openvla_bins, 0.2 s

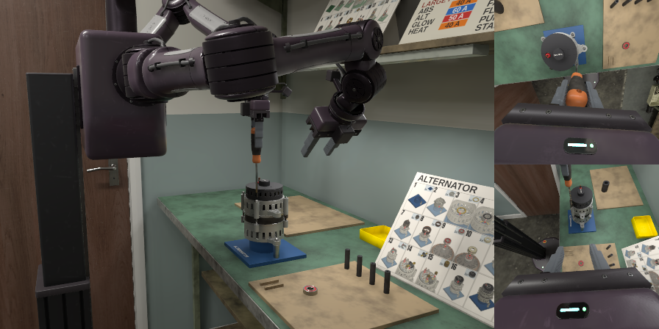R 158 -33 936, -29 59 76, 91 -7 40, 50. L 28 -62 1188, 0 98 17, 19 17 -97, 33. Base. Camera 494, 0 -99 -17

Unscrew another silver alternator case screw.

128 128 128 128 128 128 115 128 128 128 128 210 143 54 128 128 128
